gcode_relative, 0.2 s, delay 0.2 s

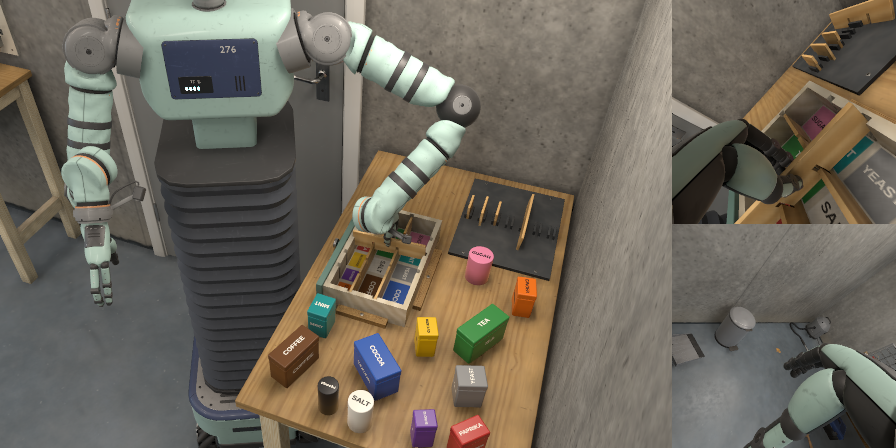R 427 -193 264, 0 0 -100, 100 0 0, 81, tips 13 -10 103, 18 89 104, 3 90 105. L 155 376 63, -6 4 -100, 91 -41 -7, 2, tips 13 -31 104, 19 -45 106, 4 -46 105. Base. Camera 1251 149 1136, -73 6 -68, 8 100 1

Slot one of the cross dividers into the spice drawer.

T1 G91 G1 X0.1 Y0.3 Z0.0
T2 G91 G1 X0.2 Y0.1 Z-0.4 A0.0 B0.0 C0.0 S0.0
